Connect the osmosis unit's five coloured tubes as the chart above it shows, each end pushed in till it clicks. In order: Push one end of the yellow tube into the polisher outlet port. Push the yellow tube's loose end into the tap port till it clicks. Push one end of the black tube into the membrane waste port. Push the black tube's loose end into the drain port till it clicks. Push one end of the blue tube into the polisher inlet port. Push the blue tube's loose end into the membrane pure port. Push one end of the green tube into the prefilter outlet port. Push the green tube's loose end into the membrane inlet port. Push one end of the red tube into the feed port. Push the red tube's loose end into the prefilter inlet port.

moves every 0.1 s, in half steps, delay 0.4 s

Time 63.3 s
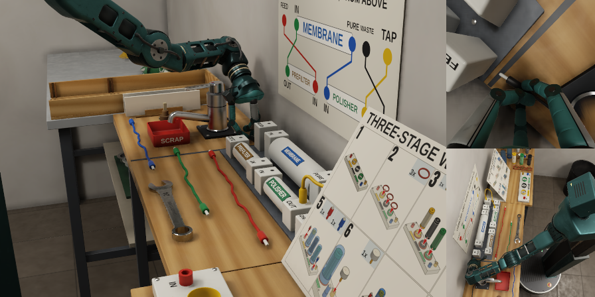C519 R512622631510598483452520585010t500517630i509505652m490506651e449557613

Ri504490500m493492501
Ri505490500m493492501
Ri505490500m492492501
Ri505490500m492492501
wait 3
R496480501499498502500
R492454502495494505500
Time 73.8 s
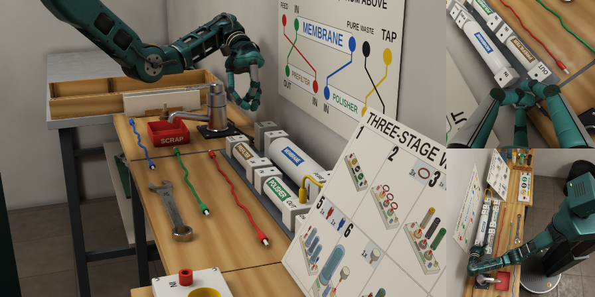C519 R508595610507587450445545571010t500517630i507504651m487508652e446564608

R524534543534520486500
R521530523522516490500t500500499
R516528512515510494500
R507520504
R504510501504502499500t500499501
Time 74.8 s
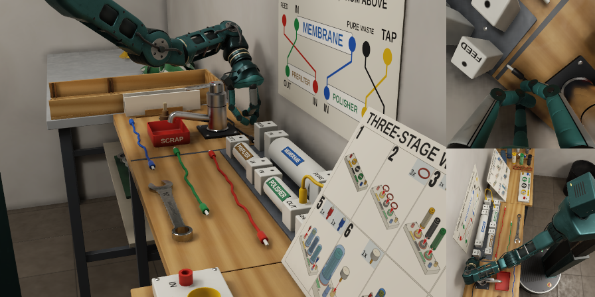C519 R512612632509598483455519587011t500518627i507504651m487508653e450557613

Rt500500502
hold
Rt500500498
Rt500501497
hold
Rt500500498
Rt500500499
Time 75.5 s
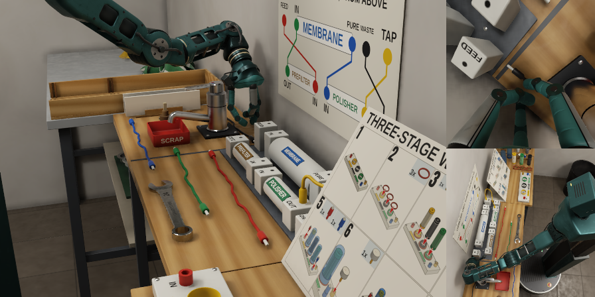C519 R512612632509598483455519587016t500517629i514508653m487508653e450557613

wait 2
R499518498498502499500t500500501
R501536496495502497500
R500542494
R502536493t500499501
R503528495t500499502
R503520497
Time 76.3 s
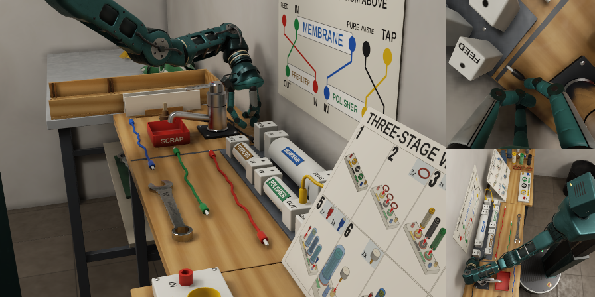C519 R511616632510598481456521587016t500518627i514508653m487508653e450556613

R501512498t500500502
Rt500500502
Rt500500501m499501501
Rt500500498i502501501m498501501
hold
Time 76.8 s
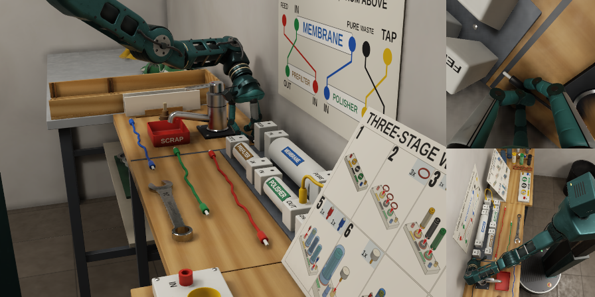C519 R512622631510598481456521587015t500517630i513508652m487508652e451555614

Ri503502501m497502501
Rt500500499i492495498m508496498
Ri481489489m519489489
hold
Rt500500501i486492492m514492492
Rm513492492
Ri487492492m513492492
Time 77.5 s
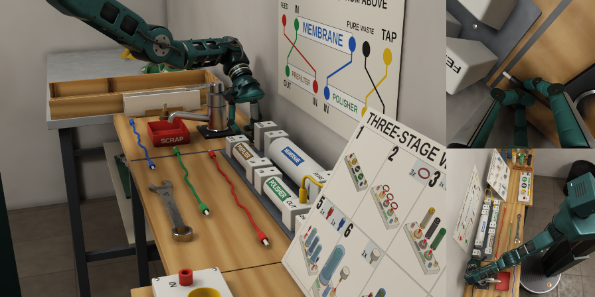C519 R512622631510598481456521587012t500517628i511506652m489506652e451555614

R499504498i487492492m512492492
hold
hold
hold
Rt500500498i483490489m516491489
Ri483490488m517490488
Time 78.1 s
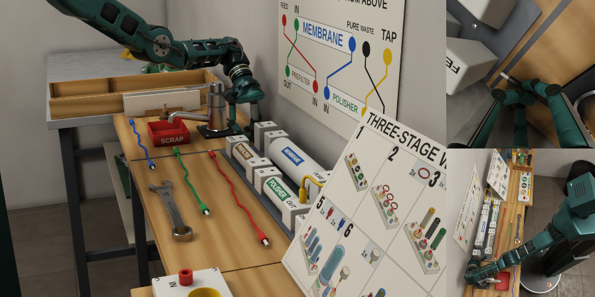C519 R512622631510598481456521587010t500517629i510506651m491505651e451555614

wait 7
R499496498
R499486498
R500470500
R498460501
R498470501
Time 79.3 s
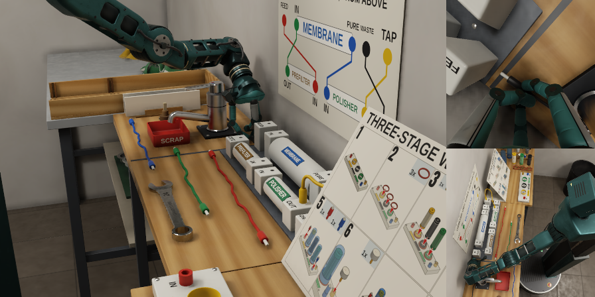C519 R512622631510598481456521587009t500517627i509505651m491505651e451555614

R500486500
R500496500
hold
hold
R492478502496496501500
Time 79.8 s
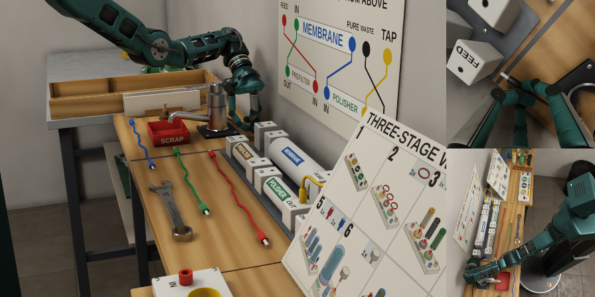C519 R512615631510598481456521587009t500517627i509505651m491505651e450557613

R487452504492490502500
R483430499485480506500
R480422487476474511500
R480420474470472512500
R482424464466474514500
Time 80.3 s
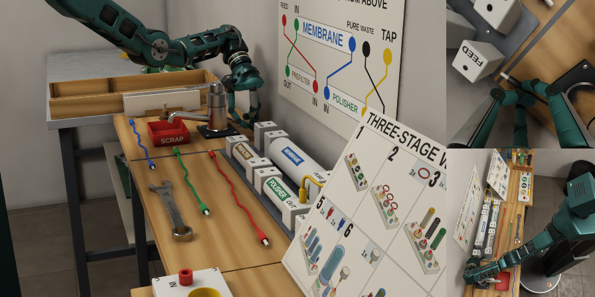C519 R511610631510597479453523585009t500517627i509505651m491505651e448558613

R482430449463478517500
R478434436459482518500
R474442416458490520500
R473452402457496524500
R471464390459504526500
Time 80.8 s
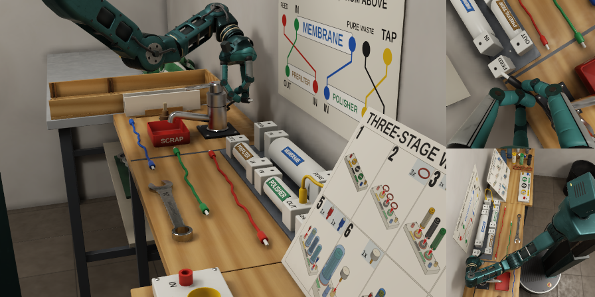C519 R506590623506590456432536564009t500517627i509505651m491505651e445560614

R468474384463510525500
R465486381467516524500
R463494382471522523500
R460500380474526520500
R456506381478528517500
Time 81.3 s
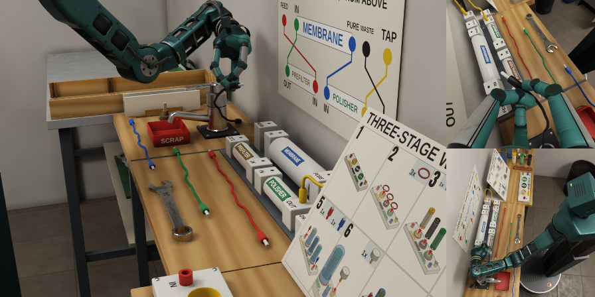C519 R498578596490569428423541549009t500517627i509505651m491505651e443567605

R453512382483532513500
R451514385488534508500
R451516385492538500500
R451516385492540494500
R456512388493542483500
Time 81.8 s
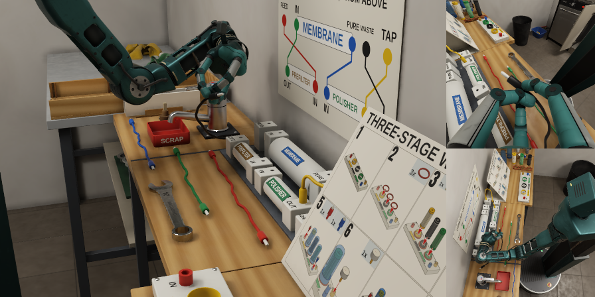C519 R485578565462549422429539559009t500517627i509505651m491505651e440576590

R464506394492540473500
R479496404492536465500
R495486414491532459500
R510478423488526456500
R516472425487522454500
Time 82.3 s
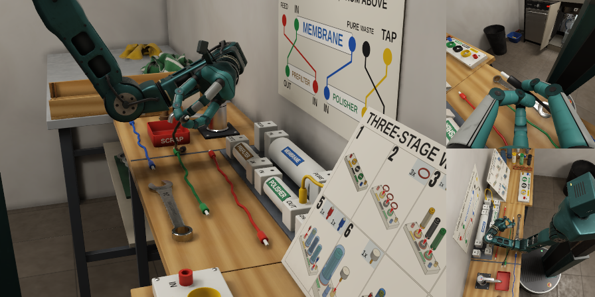C519 R473581535440550437459549577009t500517627i509505651m491505651e438580574

R523468427487520452500
R527468426487518452500
R533468426486514450500
R538468427488512449500
R546470427492508448500
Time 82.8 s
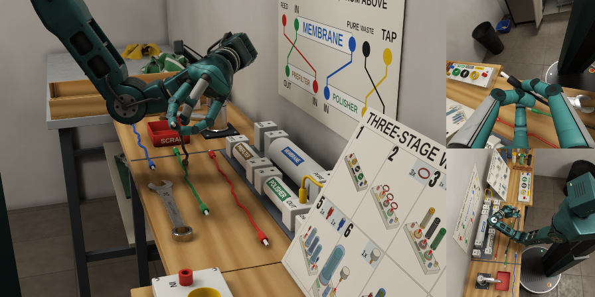C519 R475576514450567445502564577009t500517627i509505651m491505651e444576564

R551476430494504448500
R558486434498502447500
R566494438502500448500
R572502447508496448500
R576508458513494449500
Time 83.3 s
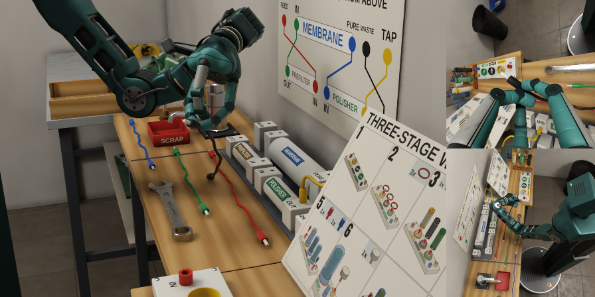C519 R486568495479579443540561569009t500517627i509505651m491505651e452570554

R577516470517494450500
R580522482521492450500
R579526494526492453500
R576528506531492456500
R573530517534494459500
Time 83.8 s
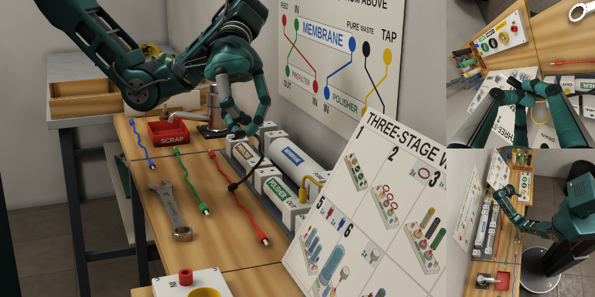C519 R506570482518584450560531574009t500517627i509505651m491505651e456564545

R569532524537496461500
R564532534540496464500
R559530542542496465500t500500499
R555528547545498469500
R549528549546500473500
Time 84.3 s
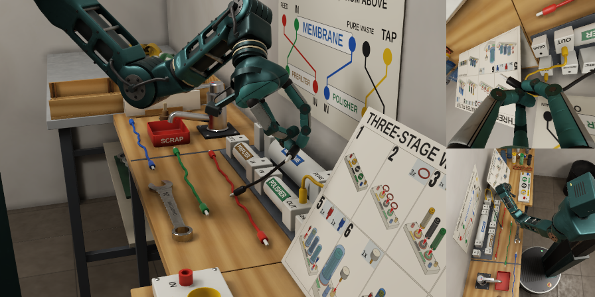C519 R527577484553581475560485579009t500517627i509505651m491505651e456561539

R543524550547502474500t500500501
R536522548545504477500
R521514531529502486500
R508504512511500495500
hold
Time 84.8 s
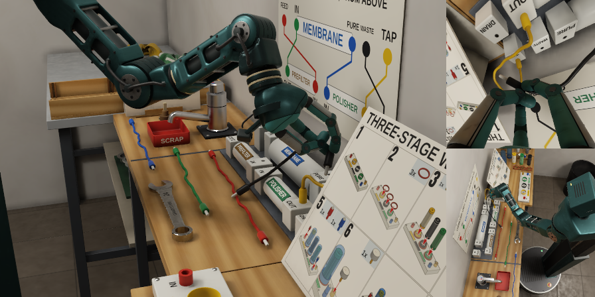C519 R542584496574567505549441563009t500518626i509505651m491505651e455560536

hold
R512508520521502494500
R523516539540504487500
R524520543544506486500
R517520537538506487500
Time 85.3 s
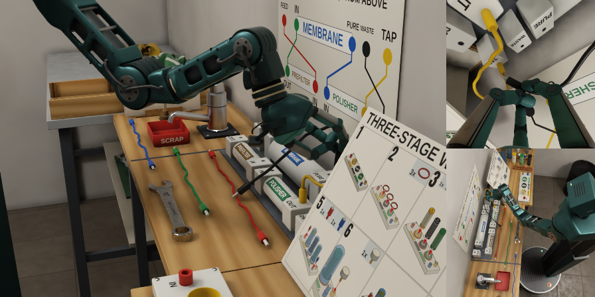C519 R545586501579561512546430554009t500518627i509505651m491505651e455561535

R511522526529506492500
R507524517519504495500
R503516510510502497500
R502510506506500498500
hold
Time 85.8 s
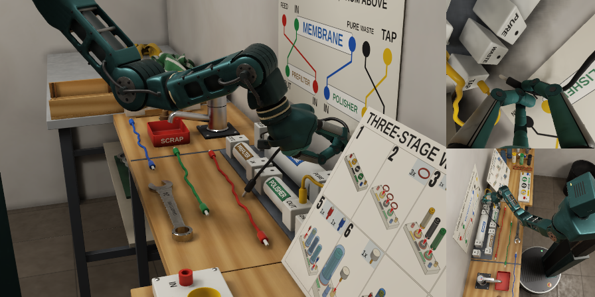C519 R551590510585546525539412526009t500518627i509505651m491505651e453561535

R500500500
hold
hold
R498506501510500506500
R498512501519500509500
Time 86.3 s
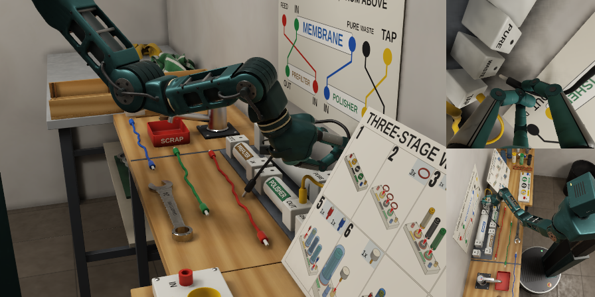C519 R551593512586543527538410521009t500518627i509505651m491505651e453562535

R498514501517500508500
R500512500
R501512502
R498508501
R493504498
R488502493
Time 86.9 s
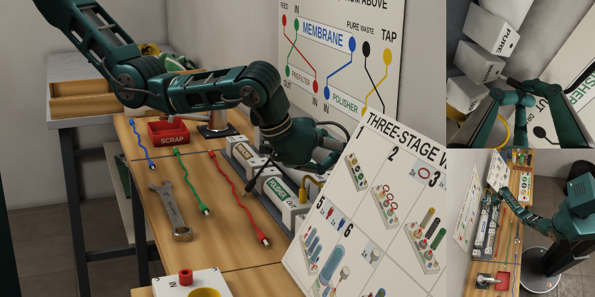C519 R551595512584544532542410512009t500517627i509505651m491505651e455559532

R488502493
R488502495
R491502496
hold
hold
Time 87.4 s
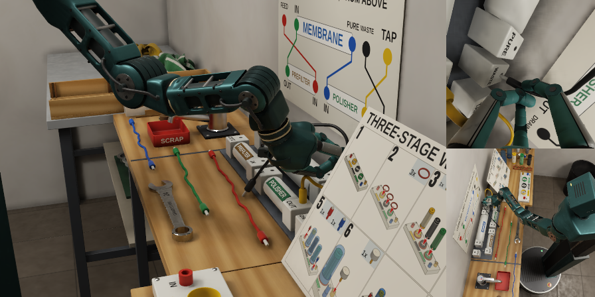C519 R550596511584544532542410512009t500518627i509505651m491505651e454560532

hold
R499504496
R498508494
hold
R499506496
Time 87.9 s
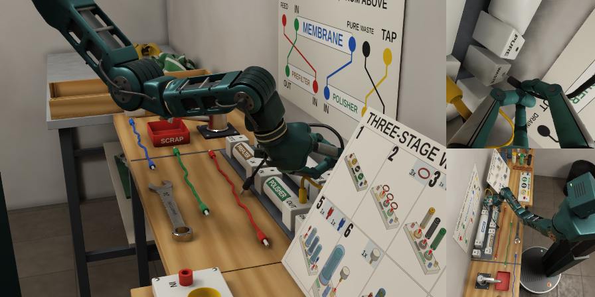C519 R548596511584544532542410512009t500518627i509505650m491505651e453560532

hold
hold
hold
hold
R498514501
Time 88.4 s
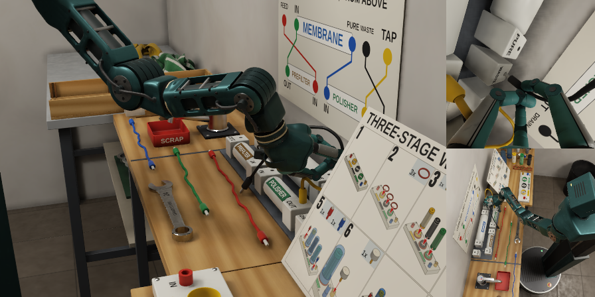C519 R548597510584544532542410513009t500518627i509505650m491505651e453560531

R497522503
R495528504
R495536504
R495542504
R497542505
R495550504
